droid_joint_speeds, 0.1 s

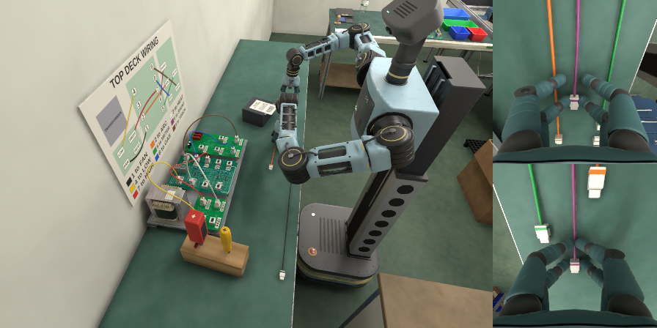R joints 23 93 -38 114 86 -75 24, 374 -421 15, 0 0 -100, 100 -1 0, 0, tips 18 -8 131, 19 8 131, -19 15 131, -19 -15 131. L joints 66 9 -81 99 67 -98 86, 375 -48 15, 0 0 -100, -100 -1 0, 21, tips 19 17 131, 19 -20 131, -19 -13 130, -19 11 130. Torso joints 663. Base. Camera 371 840 822, 13 -67 -73, -98 -18 0

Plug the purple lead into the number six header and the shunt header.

[0.00, -0.01, 0.00, -0.01, 0.00, -0.01, 0.00, 1.00, 0.000, 0.010, 0.001, 0.000, 0.017, 0.001, 0.000, 0.000, 0.000, 0.000, 0.000, 0.000, 0.00, 0.00, 0.00, -0.01, 0.00, 0.00, -0.01, 0.81, 0.000, 0.000, 0.000, 0.000, 0.000, 0.000, 0.000, 0.000, 0.000, 0.000, 0.000, 0.000, 0.000, 0.000, 0.000, 0.00]
